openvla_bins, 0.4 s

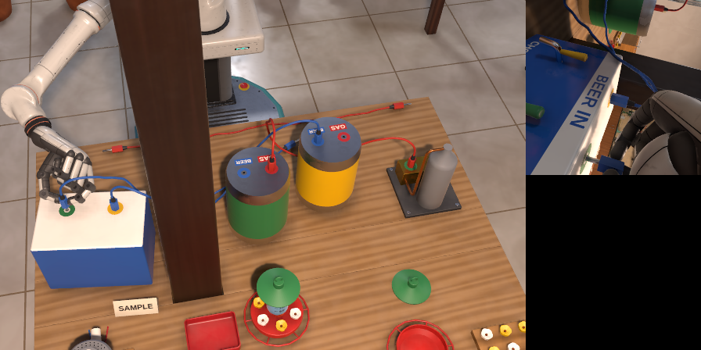R -488 73 1606, -6 97 -23, 100 4 -7, 5, tips 25 48 154, 26 83 157, 9 64 88, -15 62 79, -31 59 72. Base. Camera 1563, 1 -61 -79

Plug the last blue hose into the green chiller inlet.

128 130 130 128 128 128 10 126 113 134 125 142 135 128 128 128 128 128 128 128 128 128 128 128 128
